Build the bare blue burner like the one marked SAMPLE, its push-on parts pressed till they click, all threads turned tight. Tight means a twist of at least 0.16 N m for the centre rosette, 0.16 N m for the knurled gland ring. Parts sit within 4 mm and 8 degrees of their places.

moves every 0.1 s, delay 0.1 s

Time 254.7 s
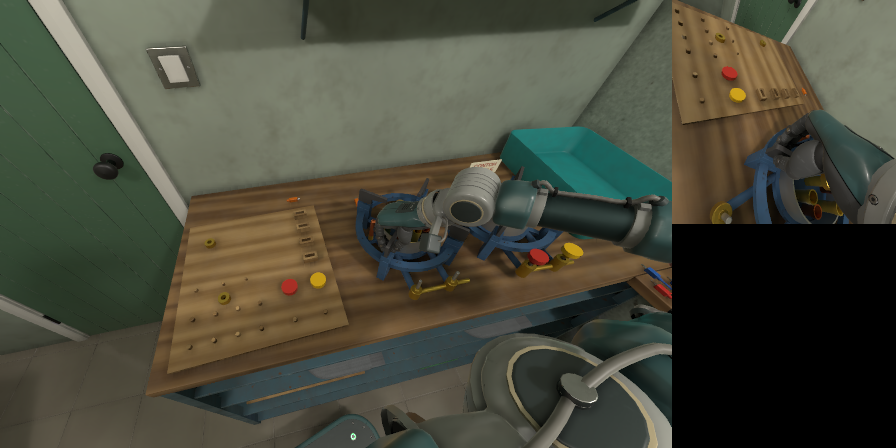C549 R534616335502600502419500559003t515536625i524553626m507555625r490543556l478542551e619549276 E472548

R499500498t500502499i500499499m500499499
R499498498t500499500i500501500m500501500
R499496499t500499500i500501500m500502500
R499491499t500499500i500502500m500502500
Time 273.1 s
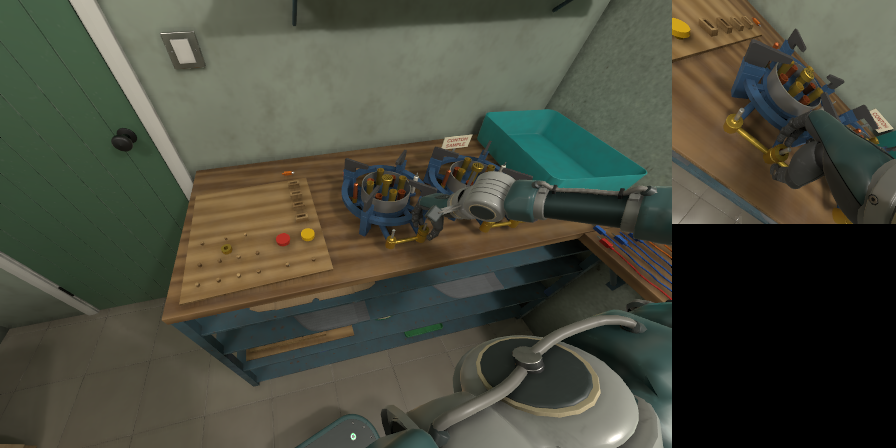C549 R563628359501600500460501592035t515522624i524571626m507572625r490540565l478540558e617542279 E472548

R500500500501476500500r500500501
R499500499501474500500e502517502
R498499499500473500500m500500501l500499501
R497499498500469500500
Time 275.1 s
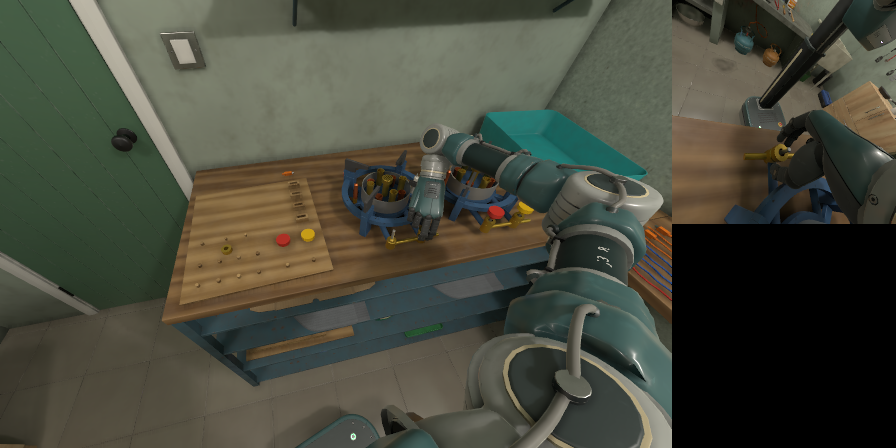C549 R563628358500600499475500403035t515522624i524571626m507571626r490540566l478539560e596565311 E472548

R500499498501504500500i500493500m500494500
R500499498501505500500t500504500i500493499m500494499
R500499498500509500500t500504500i500498499m500494499
R499500499500514500500t500501500m500497500
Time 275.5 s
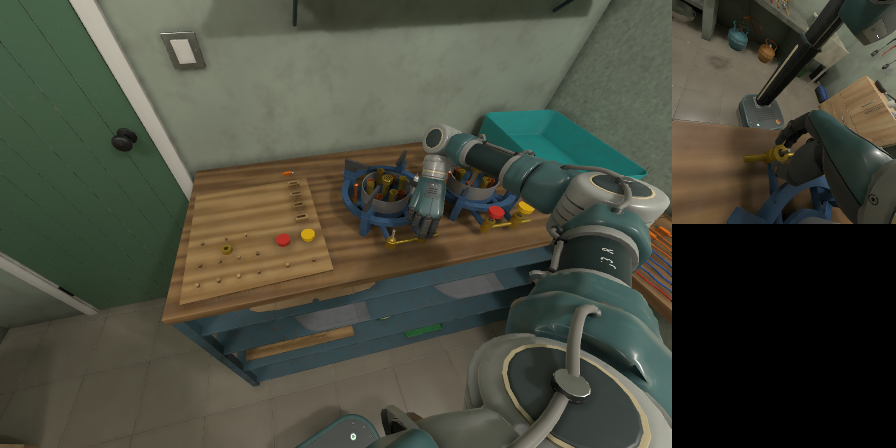C549 R563628358500600500469500405022t515527624i524564626m507564625r490540566l478539560e597565311 E472548

R500500500500521500500t501508498i499495499m499497499r500500499l501501499
R500500499500528500500t502515496i498490498m499493497r500500497l501500497
R500500499500537499500t502516495i498489497m499491496
R500499499501545500500t502514496i498491497m500492497r500500497l501500497
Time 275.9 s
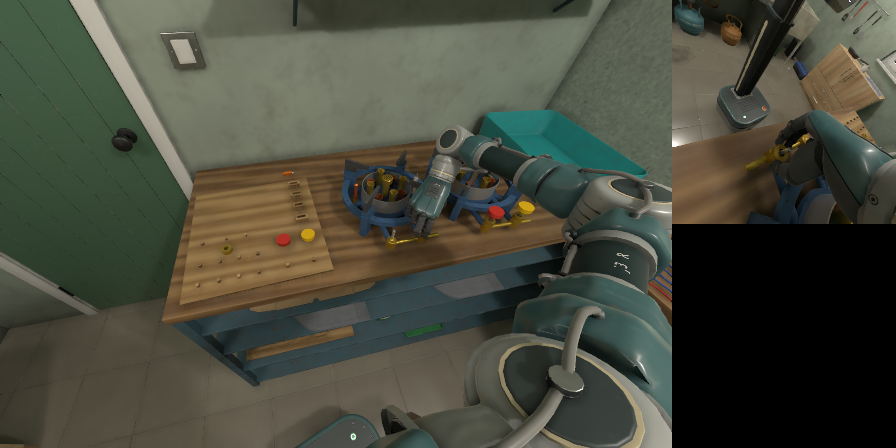C549 R563628358501600499437500422020t515529624i524563626m506563625r490540564l479539558e600564307 E472548

R500499499501550500500t502516495i498490497m500492496r500500497l501500497
R500499499501553500500t502518494i498489496m500491496r500500497
R500499499501554500500t503520493i498488496m500490495r500500497l500500498
R500499498501553500500m500490496r500500497l500500498e520479464
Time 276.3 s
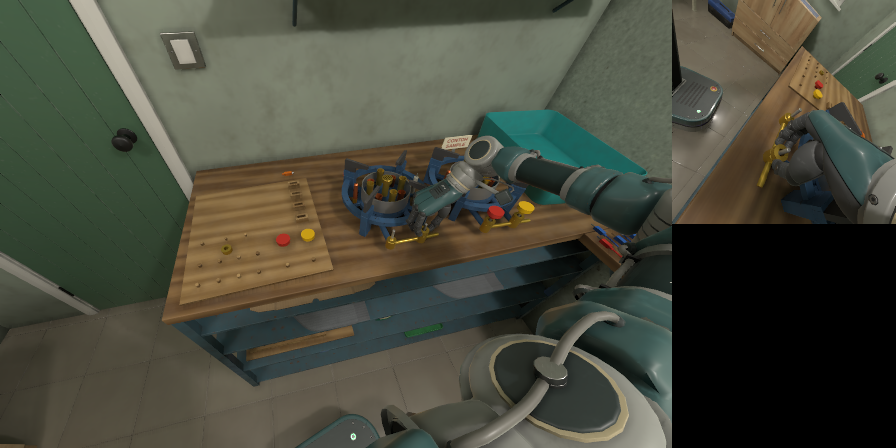C549 R563628358501600499401501487019t515529624i524563625m506563625r491540561l480539555e610557295 E472548

R500499498501549500500l500500498
R500499498501545500500r499501498l500501498
R500499499501538500500
R499499499501531500500
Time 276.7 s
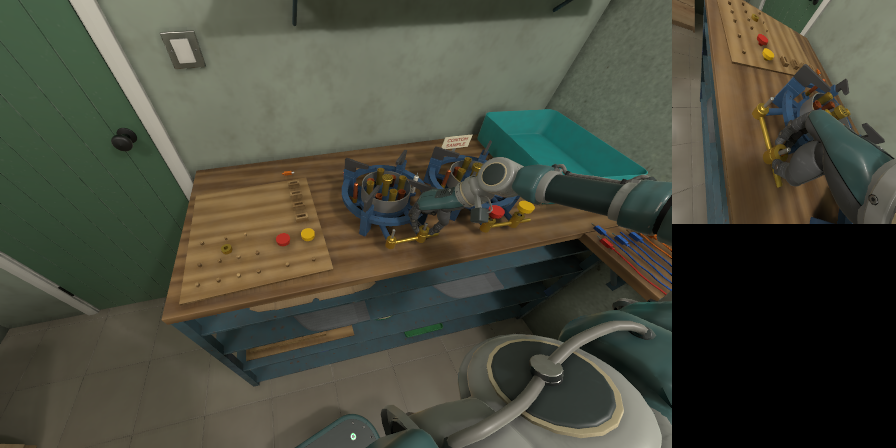C549 R563628359501600499416501555019t515529624i525563625m507563625r490540558l479540552e617548282 E472548

R499499498500527500500r500501499l500501499
R499499498500525500500
R499499498500525500500
R499499498500525500500r500502499l500501499e502504497
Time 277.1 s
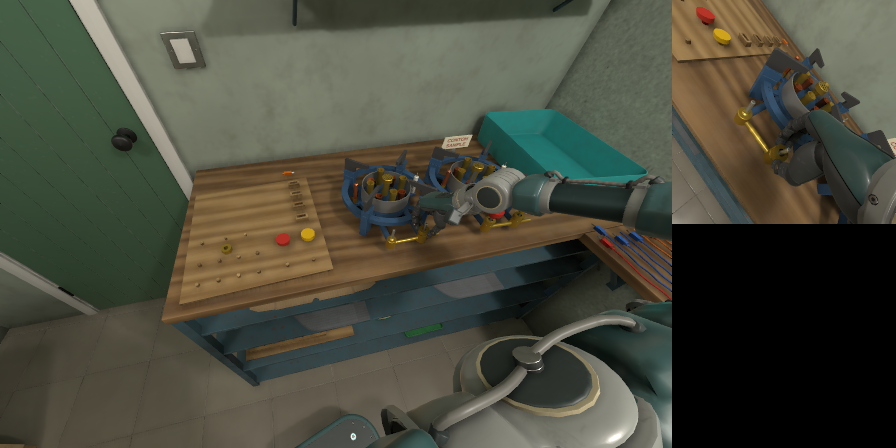C549 R563628359501600499445501583019t515529624i525563625m507563625r490541557l478541551e617542279 E472548

R499499498500528500500e504515496
R499499498500532500500
R499499499500538499500
R499499499500545499500
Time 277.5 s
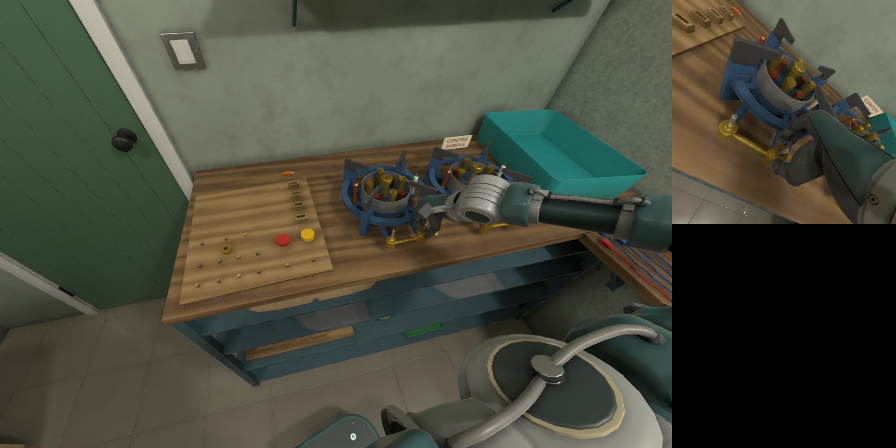C549 R563628359500600499486501599019t515529624i525563625m507563625r490543556l478542551e618546278 E472548

R499499499500550500500
R499499499500553500500
R499499499500554499500
R499499500500554499500
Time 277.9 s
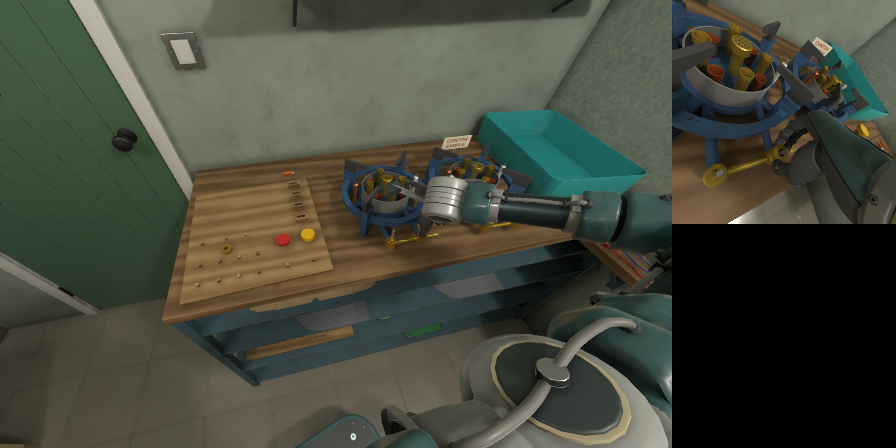C549 R563628359500600500558500582019t515529624i524563625m507563625r490543556l478542551e614554289 E472548

R499499499499548499500
R499499499499538499500e481511526
R499499499499525500500
R499498499499511500500
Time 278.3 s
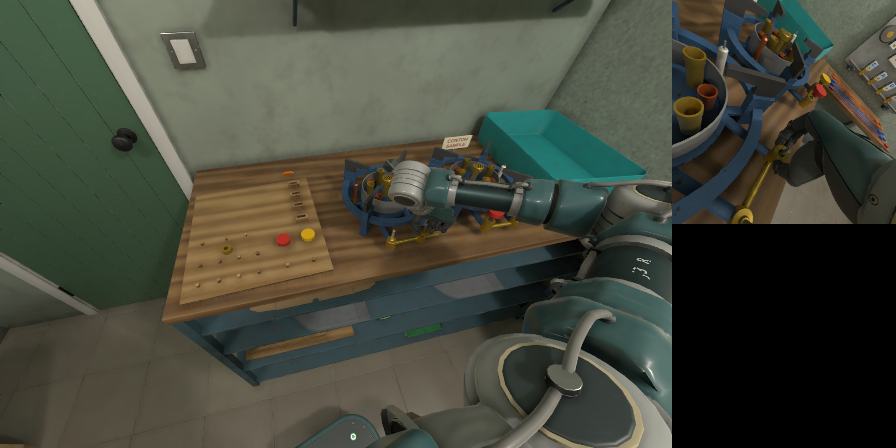C549 R563628359501600501595499531019t514529624i524562625m507563625r490543556l478542551e605562302 E472548

hold
hold
R499499499500499500500t502513497i498493498m499494498
R499499499500497500500t501504499i500498499m500498499
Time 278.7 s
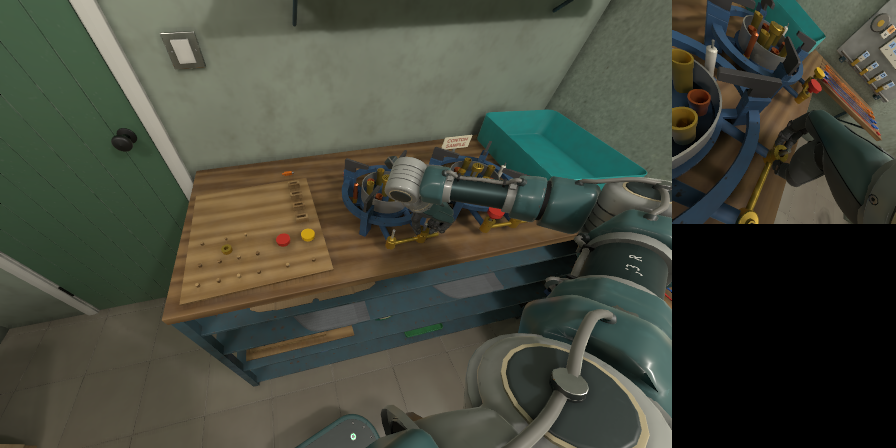C549 R563628359501600500596500527019t514529624i524562625m507563625r490543556l478542551e603562304 E472548

R499499498500491500500t500499500i500501500m500501500
R499499498500484500500t500499500i500501500m501501500
R499499499500471500500t500498500i500502500m500502500
R499499499500459500500t500498500i500502500m500502500
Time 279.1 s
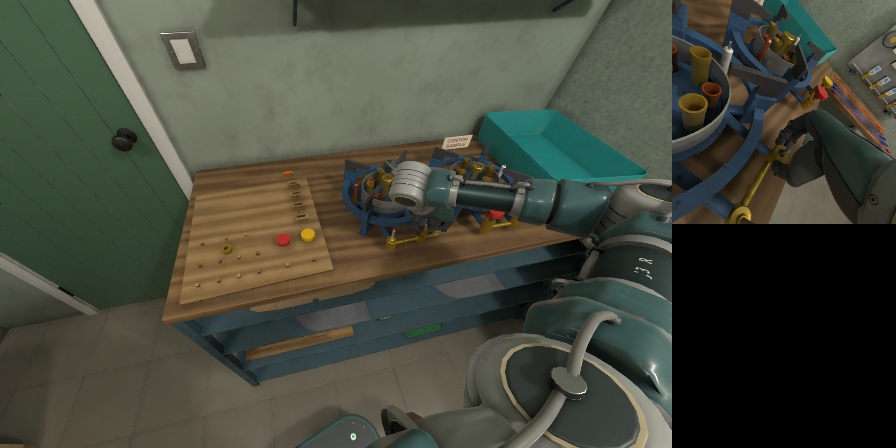C549 R563628359501600500590499544023t514527624i524564625m507565625r490543556l478542551e605561302 E472548

R499499498500451500500t500494500i500507500m500507500r500499502l500499501
R500499497500446501500r500499504l500499504
R500499498500444501500t501497500r500499503l500499503
R500499498500446500500r500499506l501499505
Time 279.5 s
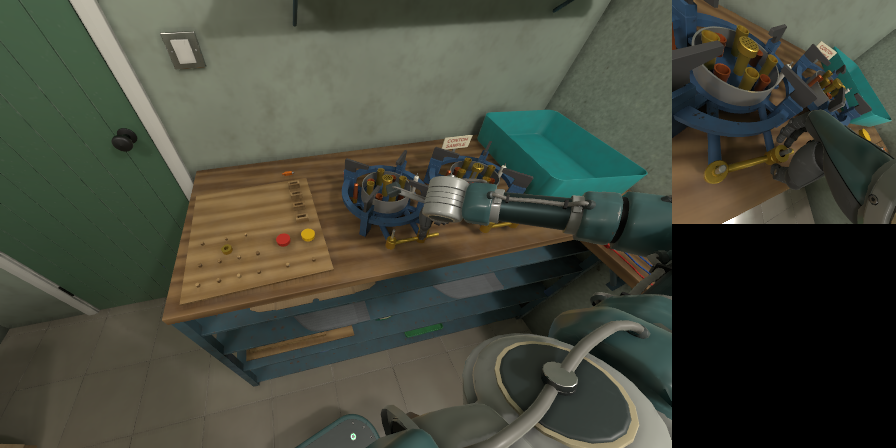C549 R563628359501600499535501594034t514522624i524570625m507571626r490542559l478541553e614554288 E472548

R500499498500453501500r500500504
R500499499500461501500i499501500r500500504l500500503
R500499500501467501500l500500502
R500499500501471501500r500500502l500500502
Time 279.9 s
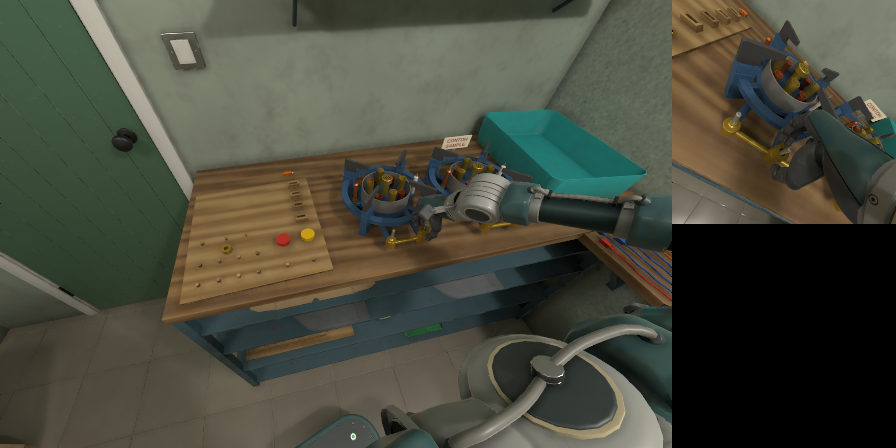C549 R563628358502600499469502595035t515521624i524571625m507572626r490541564l478540557e618546278 E472548

R500499500500474501500
R500500499500474500500r500499501
R499500499500473500500r500499501l501499501
R498500499500473500500e500515505
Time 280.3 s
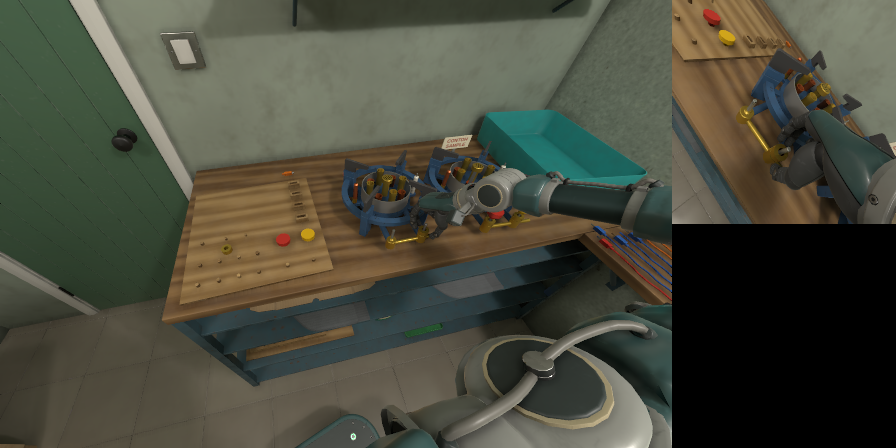C549 R563628359501600499434501575035t515521624i523572625m507572625r490541565l478540559e618544278 E472548

R498500499500469500500e499521509
R498499498500461500500
R498498499500453501500
R499499499500448501500
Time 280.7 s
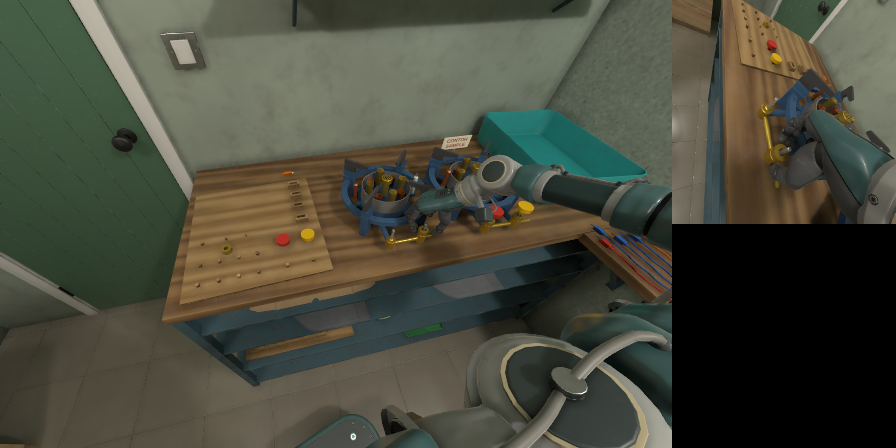C549 R562628358501600499405501532036t515521624i523572625m507572625r490540566l479539560e617551282 E472548

R499499499500445500500
R499500499500443500500
R499500499500443500500
R499500498500444499500
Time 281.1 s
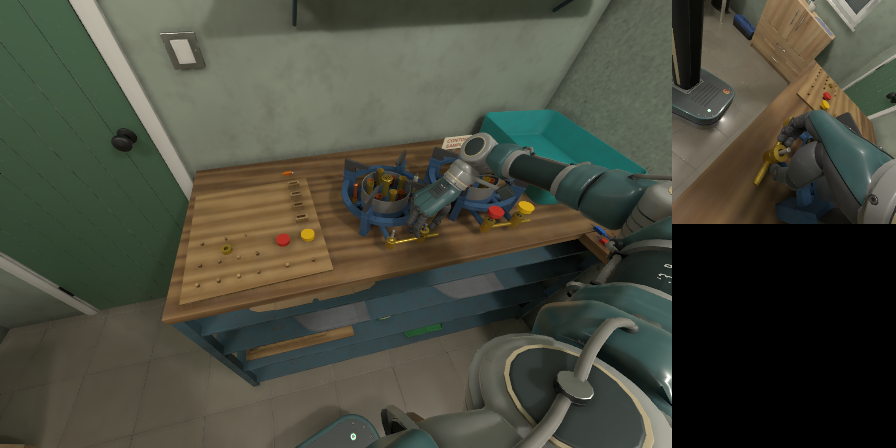C549 R562628358500600500412500452036t515521624i523572625m507572625r490540566l479539560e608558297 E472548

R500500498500448499500e472507532
R500499498500457499500
R500499498500469499500
R500500498500484499500
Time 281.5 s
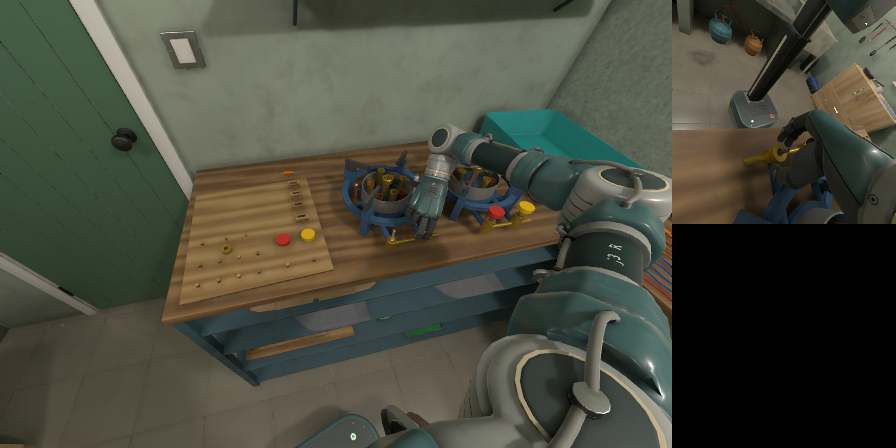C549 R563628358500600500464500407036t515521624i523572625m507572625r490540566l479539560e598562310 E472548

hold
hold
hold
R500500499500501499500t500503501i500496500m500495500
R500500499500502499500t500504501i500495500
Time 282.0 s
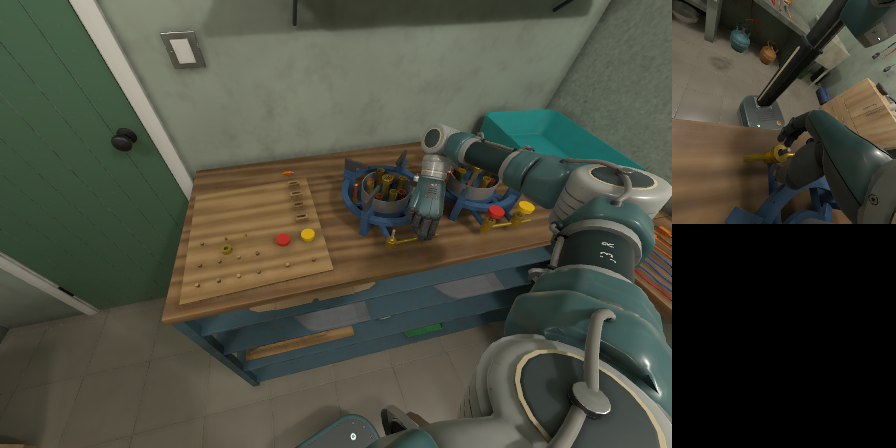C549 R562628358500600500472500404036t515521624i523572625m507572625r490540566l479539560e596562311 E472548

R500499498500504500500t500504500i500495500m500494500
R500499498501506500500t500506500i500495500m500494500
R499499498501509500500t500505500i500495500m500494500
R499499498500515500500t500505500i500495500m500497500
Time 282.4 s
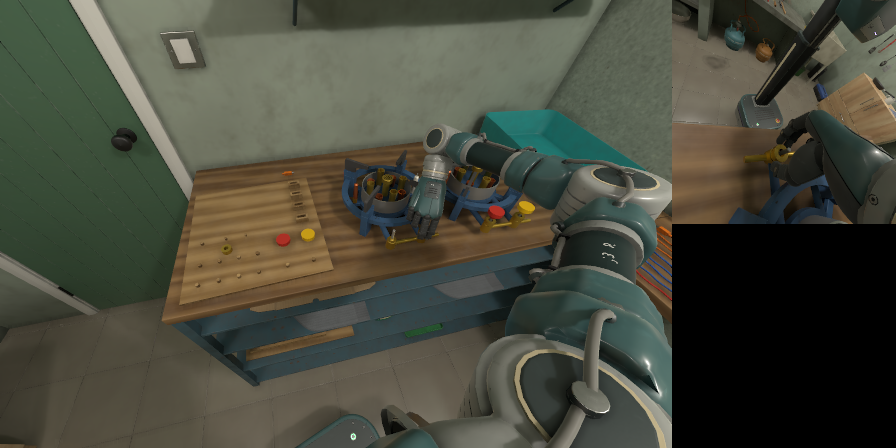C549 R563628358501600500467500406025t515526624i523566625m507565626r490540566l479539560e597562311 E472548

R500499499500524500500t500502499i500499500
R500500499500532500500t501510497i500497498m499495497r500500499l500500499
R500500498500541500500t502518494i499492497m499491495r500500497l500500497
R500499498501549500500t503524492i498489496m499488494
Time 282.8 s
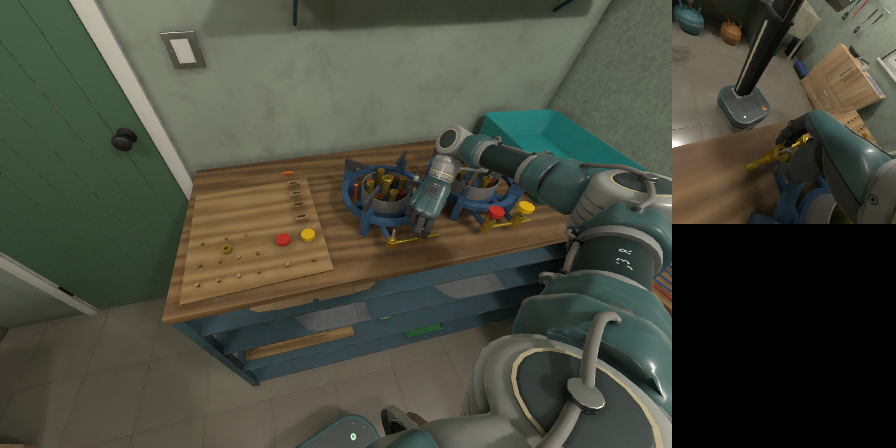C549 R563628358501600499437500422021t515528624i524564625m507564626r490540566l479539559e601561306 E472548

R500499498501554500500m500489496r500500497l501500497
R500498498501556500500t503522493r500500497l501501497
R500499498501557500500
R499499498501556500500r500500497l500500498e518484464
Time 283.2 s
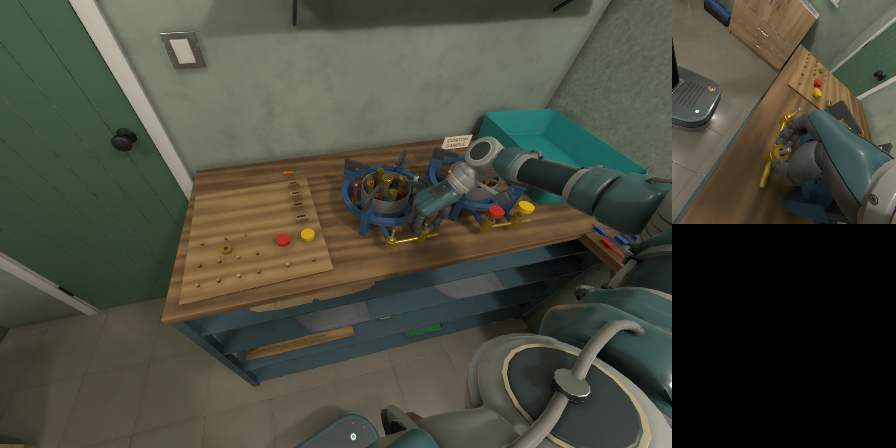C549 R563628358502600499401501489019t514530624i524563625m507563625r491540562l479539556e612556292 E472548

R499499498501548501500r500500497l500500498
R500499499501540501500
R500499499500535500500
R499499498500530499500t504521493i498489497m499488495r499501498l500501499
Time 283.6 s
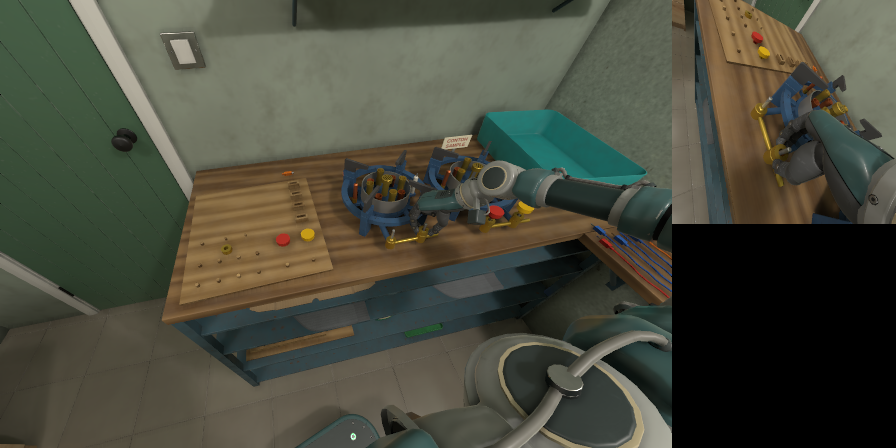C549 R563629359500600499419501559019t514530624i524563625m507563625r491540559l479540553e618549279 E472548

R499499498500527500500
R499499498500526500500
R498499498500527500500r500501499l500501499
R498499498500528500500
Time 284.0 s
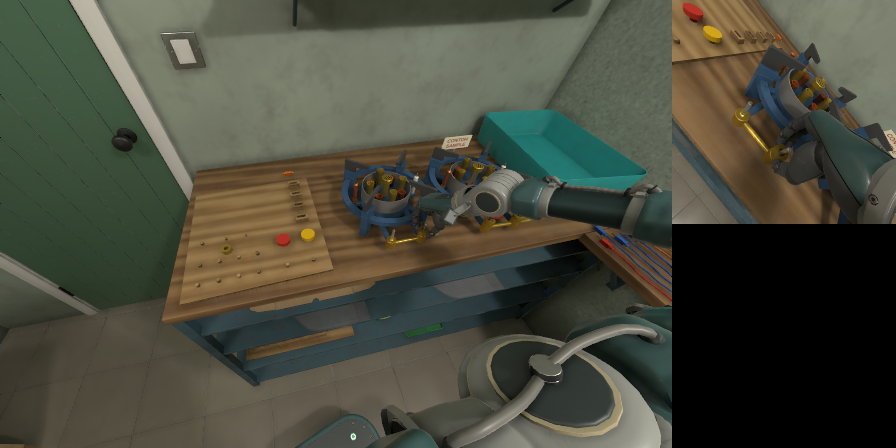C549 R563629358501600499451501587019t515530624i523563625m506563625r490541557l479541552e618545277 E472548

R499499498500531500500
R499499498500537500500r500502499
R499499499500543499500
R499499499500550499500
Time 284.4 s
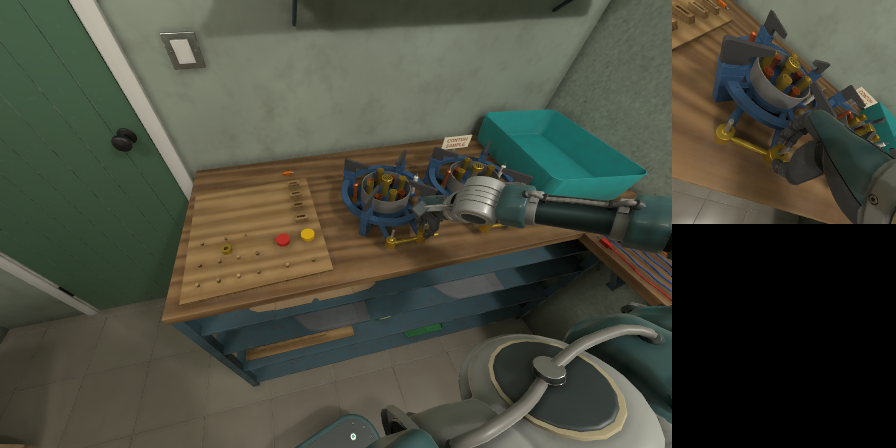C549 R563628359500600499496501600019t515530624i523563625m506563625r490542556l478542551e618547279 E472548

R499499499500556499500
R499499499500558499500
R499499499500556499500
R499499499499547499500
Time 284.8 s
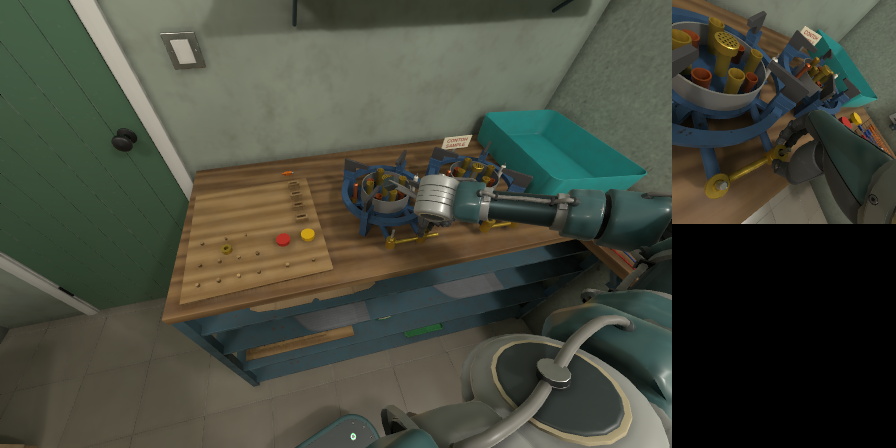C549 R563628359500600501569500573018t516529624i523563625m506562625r490543556l478542551e611557294 E472548

R499499499499536500500e481511524
R499498499499521500500
hold
hold
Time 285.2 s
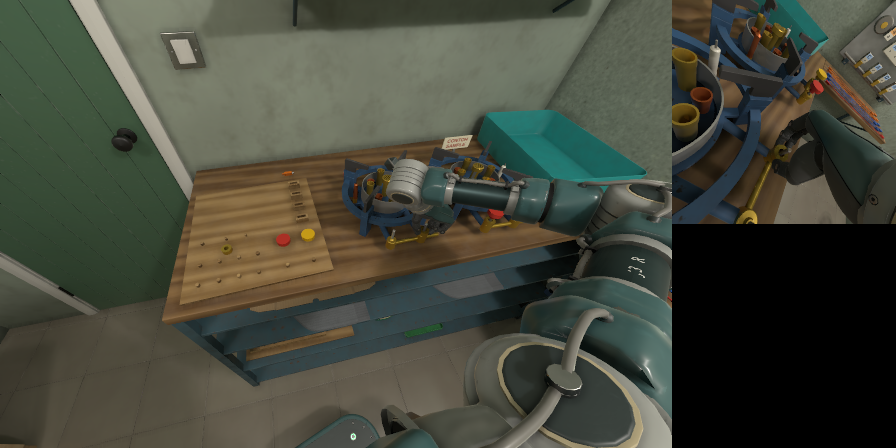C549 R563628358500600501596500527018t515529624i523563625m506562625r490543556l478542551e604563304 E472548

Rt502517495i499492497m500492497
R499498499500497500500t501506499i500497499m500497499
R499498499500491500500t500499500i500501500m500501500
R499498499500484500500t500499500i500501500m500501500
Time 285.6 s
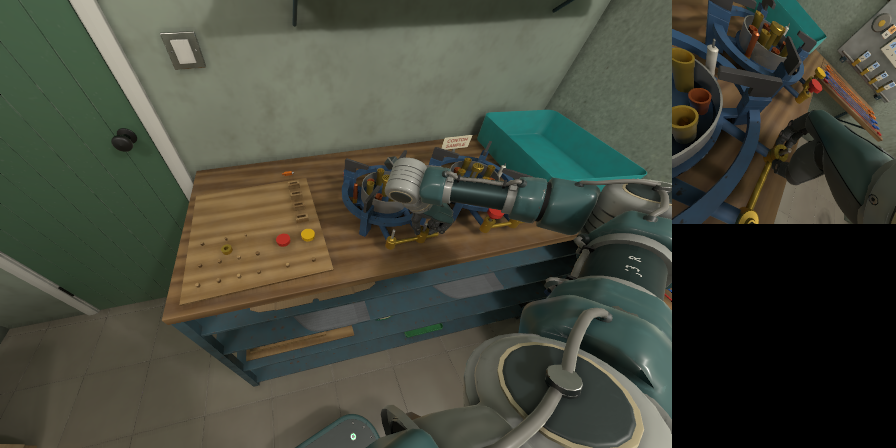C549 R563628358500600500596500528019t515529624i524563625m506563626r490543556l478542551e603563304 E472548

R499499499500472500500t500499500i500502500m500502500
R500499499500460500500t500498500i500502500m500502500
R500499498500451500500t500495499i500506500m500506499r500499501l500499501
R500500497500446500500t500493499i500506500m500507499r500499502l501498503
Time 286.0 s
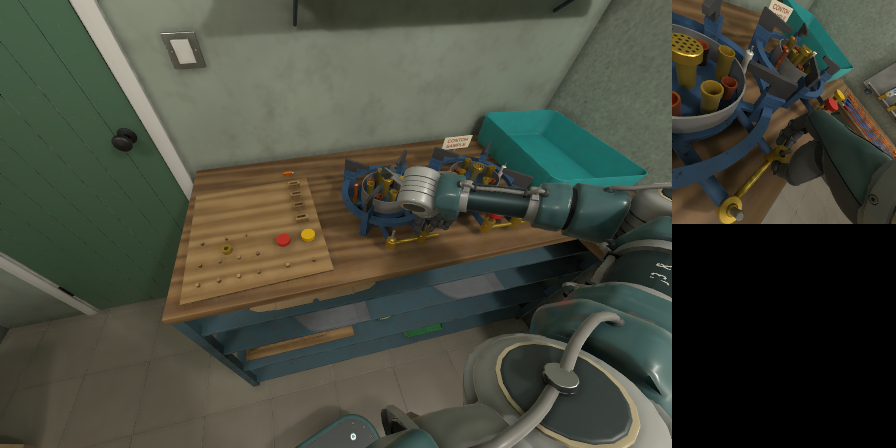C549 R563628359500600500577500564024t515526625i524565625m506566626r490543556l478542551e609559297 E472548

R500500497500444500500t500496500m500505500r500498506l501498505
R500499498500446501500t500499500m500502500r500499504l500500504e514480465
R500499499500453501500r500497504l500500503
R500499499500460501500t500501500r500499505
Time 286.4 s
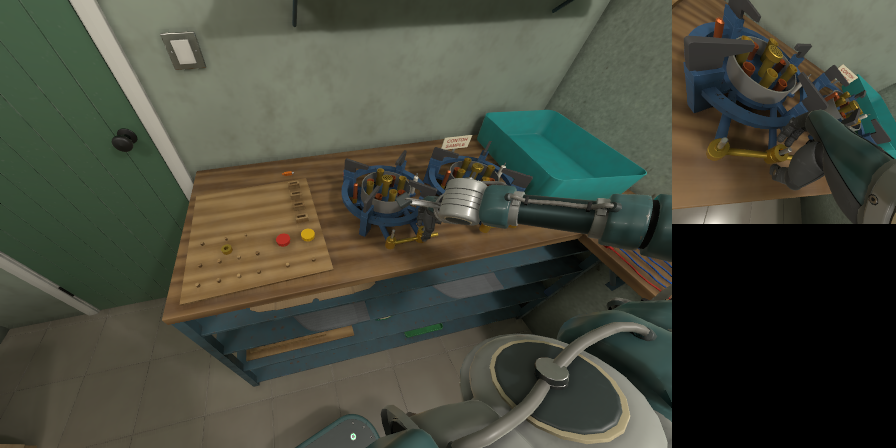C549 R563628359501600499507501600036t515521624i524571625m506572625r490541561l479540555e617549281 E472548

R499499499500466501500l500500502
R500499500501471501500
R500499500501474501500l500500502
R500500499500474500500
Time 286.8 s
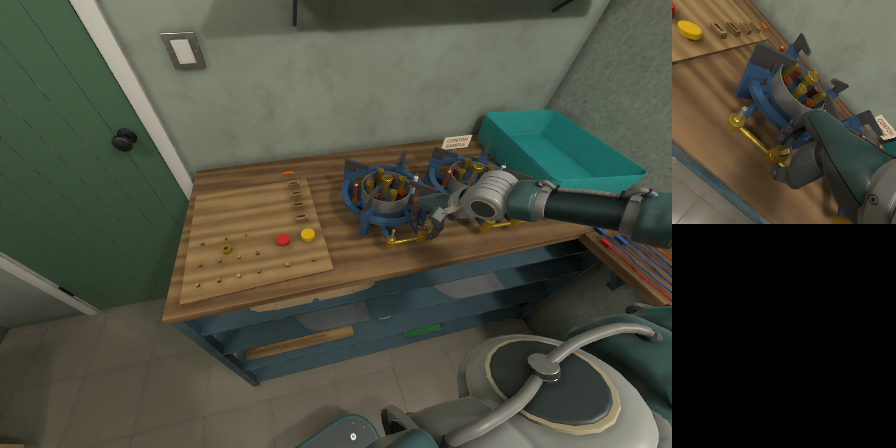C549 R563628359501600499455501589035t515522624i524571625m506572625r490540565l478540558e618545278 E472548

R499500499500473500500
R498500499500473500500e500515505
R498499499500468500500l501499501
R498499499500461500500
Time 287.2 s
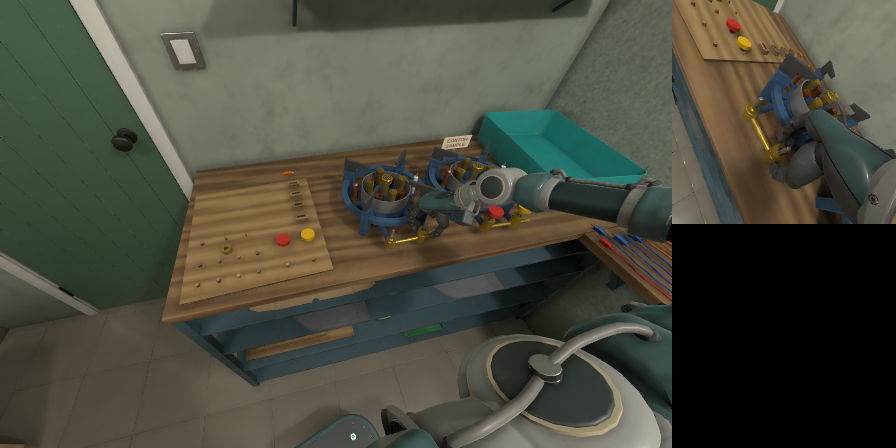C549 R563628359501600499424501565035t515522624i524571625m506571625r490540566l478540559e618547279 E472548

R498500499500455500500
R498499499500449500500
R499499499500445500500
R499499499500443500500
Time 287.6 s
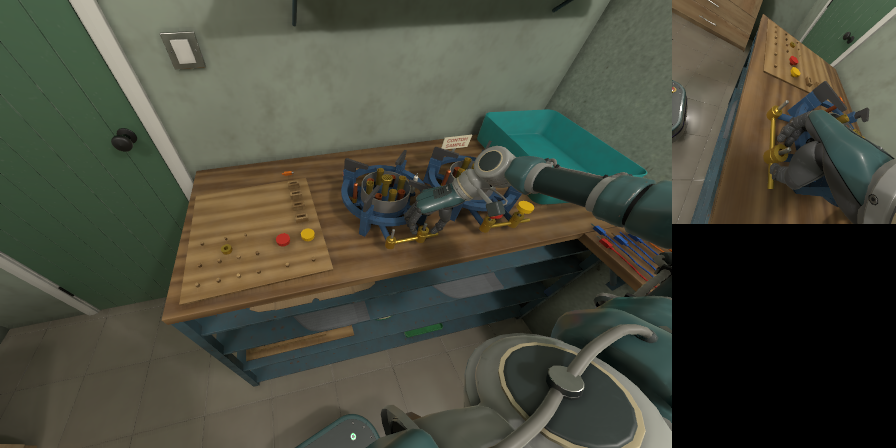C549 R562628359501600499400501505035t515522624i524571625m506572625r490540566l479539560e614554289 E472548

R499499498500444500500e473514540
R500500498500445500500
R500499499500450499500
R500500498500459498500
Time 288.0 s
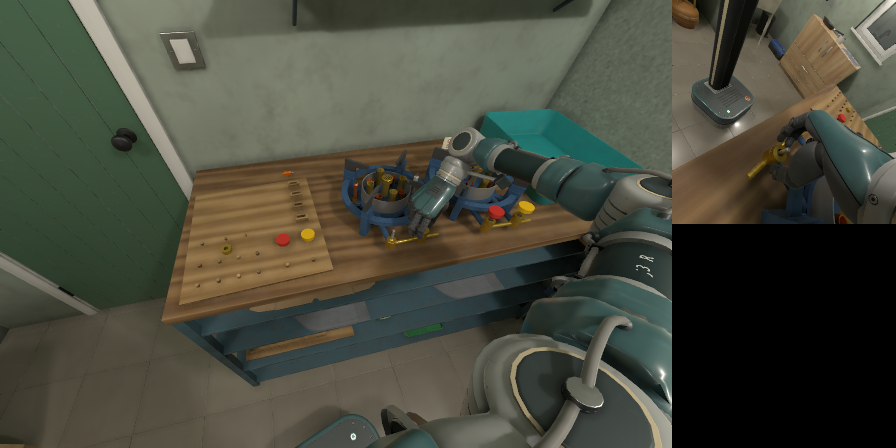C549 R562628358500600500430500429035t515522624i524571625m506572625r490540566l479539560e603561305 E472548

R500499498500473499500
R501500498500488499500
hold
hold
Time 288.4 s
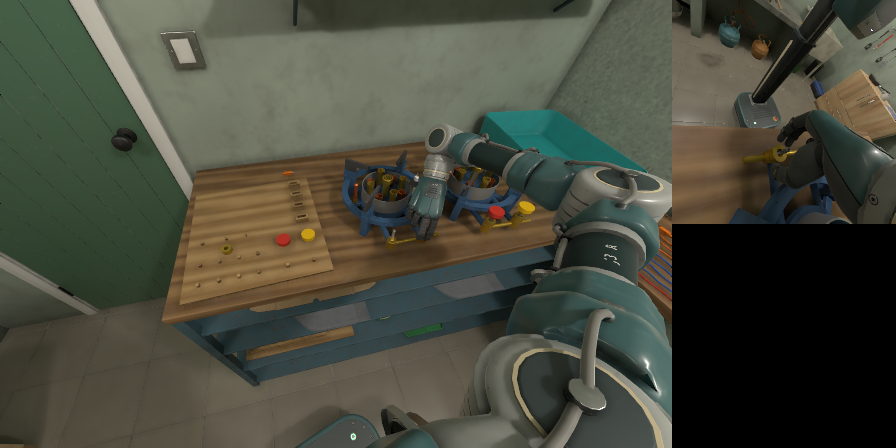C549 R563628358500600500465500406035t515522624i524571625m506572625r490540566l479539560e597563310 E472548

hold
R499500499500501500500t500504500i500495500m500495500
R499500499500502500500
R500500499500503500500t500504500i500495500m500495500
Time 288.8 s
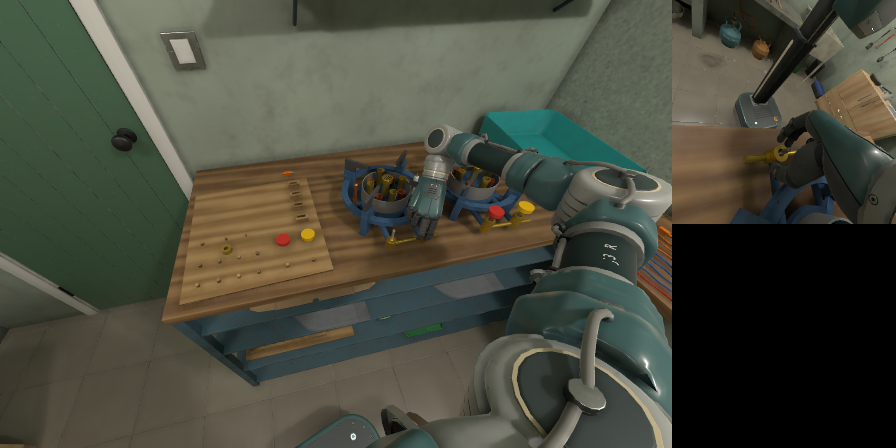C549 R563628358501600500465500407031t515524624i524569625m506569625r490540566l479539560e597563311 E472548

R500499498500505500500t500504500i500495500m500495500
R500499498500510500500i500495500m500495500
R500499499500515500500t500503500i500495500m500495500
R500499499500523499500i500498499m500498499
